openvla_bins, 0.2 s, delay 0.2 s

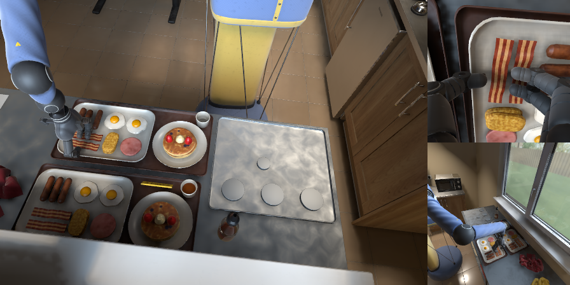R -498 4 1017, -8 49 87, 10 -86 49, 36, tips 0 -30 159, 15 28 160, -15 29 160. Base. Camera 938, 7 -50 -86

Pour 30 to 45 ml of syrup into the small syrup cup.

129 124 122 128 128 128 61 128 128 128 128 128 128 128 128 128 128 128 128
